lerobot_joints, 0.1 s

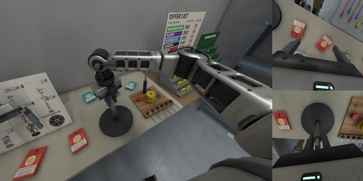R joints 87 12 -87 90 -93 92 45, 425 13 166, -1 0 -100, 53 -85 0, 24. L joints 91 72 -96 98 -70 99 -124, 353 346 162, -36 -21 -91, -50 87 0, 110. Torso joints 444. Base. Head -16 43. Camera 120 -23 503, 71 -20 -68, -27 -96 0
{"right_j1.pos": 87.0, "right_j2.pos": 11.9, "right_j3.pos": -87.0, "right_j4.pos": 89.5, "right_j5.pos": -92.5, "right_j6.pos": 92.4, "right_j7.pos": 45.3, "right_grip.pos": 22, "left_j1.pos": 91.0, "left_j2.pos": 71.7, "left_j3.pos": -96.2, "left_j4.pos": 97.8, "left_j5.pos": -69.6, "left_j6.pos": 98.6, "left_j7.pos": -123.5, "left_grip.pos": 100, "t1.pos": 444.4, "forward.pos": 0.0, "left.pos": 0.0, "turn_left.pos": 0.0, "pan.pos": -15.8, "tilt.pos": 42.6}

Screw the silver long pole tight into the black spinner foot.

{"right_j1.pos": 87.0, "right_j2.pos": 11.8, "right_j3.pos": -87.2, "right_j4.pos": 89.4, "right_j5.pos": -92.5, "right_j6.pos": 92.0, "right_j7.pos": 73.3, "right_grip.pos": 0, "left_j1.pos": 90.8, "left_j2.pos": 71.7, "left_j3.pos": -96.3, "left_j4.pos": 97.7, "left_j5.pos": -69.7, "left_j6.pos": 98.4, "left_j7.pos": -123.7, "left_grip.pos": 100, "t1.pos": 446.4, "forward.pos": 0.1, "left.pos": 0.1, "turn_left.pos": 0.0, "pan.pos": -15.8, "tilt.pos": 42.6}
